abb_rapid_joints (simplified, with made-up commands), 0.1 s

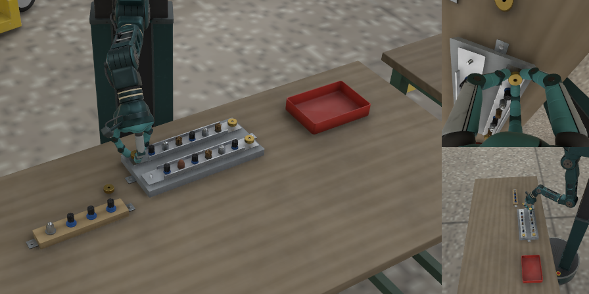R joints 4 -18 119 16 -64 156, 334 8 46, 0 0 -100, -95 -31 0, 21, tips 0 -19 153, 16 9 153, -17 10 153. Torso joints 813. Base. Camera 1784 60 1229, -77 9 -63, 8 100 4
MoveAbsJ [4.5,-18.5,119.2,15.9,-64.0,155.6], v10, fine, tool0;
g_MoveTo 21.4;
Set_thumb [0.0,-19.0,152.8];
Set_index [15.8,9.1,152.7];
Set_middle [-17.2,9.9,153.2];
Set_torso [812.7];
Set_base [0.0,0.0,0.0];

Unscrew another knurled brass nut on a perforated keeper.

MoveAbsJ [8.7,-17.0,118.1,26.1,-70.6,138.0], v500, fine, tool0;
g_MoveTo 5.1;
Set_thumb [0.0,-10.1,148.2];
Set_index [4.8,2.6,146.6];
Set_middle [-5.2,2.9,146.1];
